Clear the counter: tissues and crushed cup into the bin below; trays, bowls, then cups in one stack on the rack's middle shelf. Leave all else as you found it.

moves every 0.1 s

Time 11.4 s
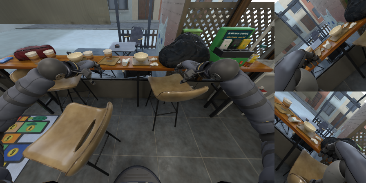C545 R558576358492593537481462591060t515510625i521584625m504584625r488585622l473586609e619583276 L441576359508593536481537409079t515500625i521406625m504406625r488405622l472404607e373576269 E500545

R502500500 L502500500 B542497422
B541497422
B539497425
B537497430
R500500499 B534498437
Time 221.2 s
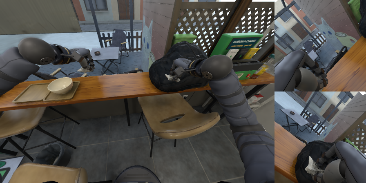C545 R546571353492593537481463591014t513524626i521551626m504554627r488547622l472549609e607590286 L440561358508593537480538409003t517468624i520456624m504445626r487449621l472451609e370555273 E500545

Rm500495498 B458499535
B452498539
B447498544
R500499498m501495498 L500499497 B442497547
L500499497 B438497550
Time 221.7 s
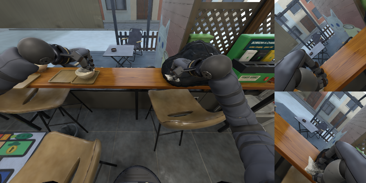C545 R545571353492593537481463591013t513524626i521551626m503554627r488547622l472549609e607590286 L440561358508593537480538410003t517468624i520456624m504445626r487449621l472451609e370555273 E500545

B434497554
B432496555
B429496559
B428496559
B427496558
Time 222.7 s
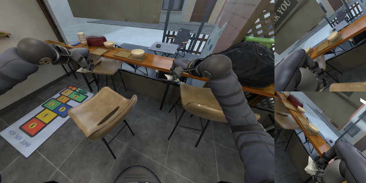C545 R545571353493593537481462591013t513524626i521551626m504554627r488547622l472549609e607591287 L440561358508592537480538410003t517468624i520456624m504445626r487449621l472451609e370555274 E500545

B438497549
B443497545
B449497542
B454498538
R501501502 B460498531
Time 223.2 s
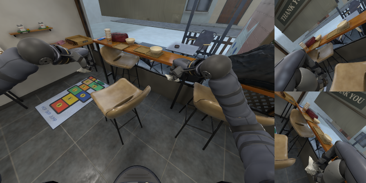C545 R545571353492593537481462591013t513524626i521551626m504554627r488547622l472549609e607591288 L440561358508592537480538410003t517468624i520456624m504445626r487449621l472451609e370555274 E500545

L502501502 B466498526
B473499522
B480499514
R502501502 L502501503 B487499509
hold
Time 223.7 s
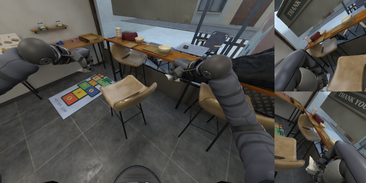C545 R546571353492593537481462591013t513524626i521551626m504554627r488547622l472549609e607591288 L440561358508592537480538410003t517468624i520456624m504445626r487449621l472451609e370555275 E500545

B500499506
B504499514
B507499526
R498500500 L497500499 B511500536
R497500500 B513500545
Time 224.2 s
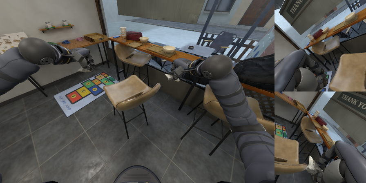C545 R546571353492593537481462591013t513524626i521551626m504554627r488547622l472549609e607591287 L440561358508593537480538410003t517468624i520456624m504445626r487449621l472451609e370555274 E500545

B516500553
R499500501 L499501501 B518500560
B521501568
R499500501 L499500500 B522501575
B524501580
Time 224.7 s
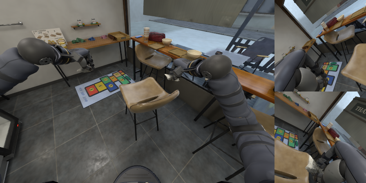C545 R545571353492593537481462591013t513524626i521551626m504554627r488547622l472549609e606591287 L440561358508593537480538410003t517468624i520456624m504445626r487449621l472451609e369555274 E500545

B525502584
L499500499 B526502589
B527502591
B528502590
B527503590
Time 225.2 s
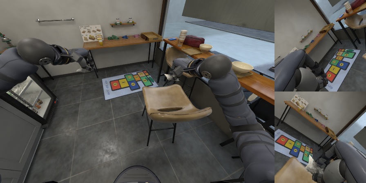C545 R545571353492593537481462591013t513524626i521551626m504554627r488547622l472549609e607590287 L440561358508593537480538410003t517468624i520456624m504445626r487449621l472451609e369555273 E500545

R499500500 B526503588
L499499499500499500500 B525503583
B525502577
B523502572
L501500500 B521502566
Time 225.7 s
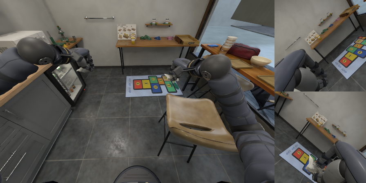C545 R545571353492593537481462591013t513524626i521551626m504554627r488547622l472549609e607590287 L440561358508593537481538409003t517468624i520456624m504445626r487449621l472451609e370555273 E500545

R501500499 L501500500 B518502559
B516502550
R501499498 B513502540
L501499499 B510501530
B507501520
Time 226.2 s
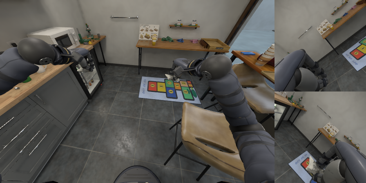C545 R545571353493593537481463591013t513524626i521551626m504554627r488547622l472549609e607590287 L440561358508593537481538409003t517468624i520456624m504445626r487449621l472451609e370555273 E500545

L503499499 B504501511
R502500499 L502499500500501501500 B502501503
B504501498
R501499499 L501500499500500500500 B508501496
B513501494
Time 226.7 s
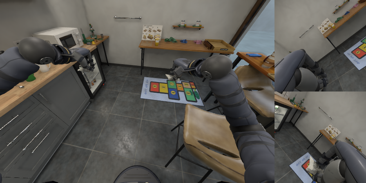C545 R546571353492593537481462591013t513524626i521551626m504554627r488547622l472549609e607591288 L440561358508593537480538410003t517468624i520456624m504445626r487449621l472451609e370555275 E500545

B518501492
R500501502 B522501490
B527501488
B531500486
L500500501 B535500483
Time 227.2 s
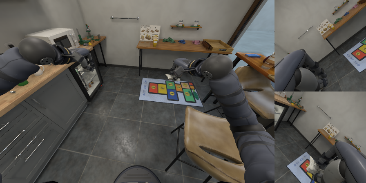C545 R546571353492593537481462591013t513524626i521551626m504554627r488547622l472549609e607591287 L440561358508593537480538410003t517468624i520456624m504445626r487449621l472451609e370555275 E500545

B539500482
B544500482
B547499480
B551499478
L501500501 B554499478
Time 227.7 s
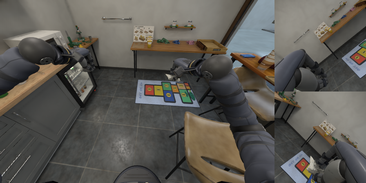C545 R546571353492593537481462591013t513524626i521551626m504554627r488547622l472549609e607590287 L440561358508593537480538409003t517468624i520456624m504445626r487449621l472451609e370555274 E500545

B557499477
L501500501 B560498475
B563498475
B566498476
B568498476
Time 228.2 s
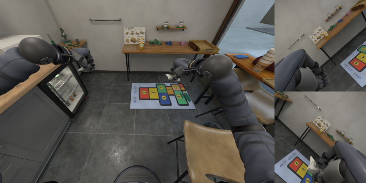C545 R546571353492593537481462591013t513524626i521551626m504554627r488547622l472549609e607591287 L440561358508593537480538409003t517468624i520456624m504445626r487449621l472451609e370555275 E500545

B570498475
R501500500 B572498475
B574498475
B575498474
B575498474
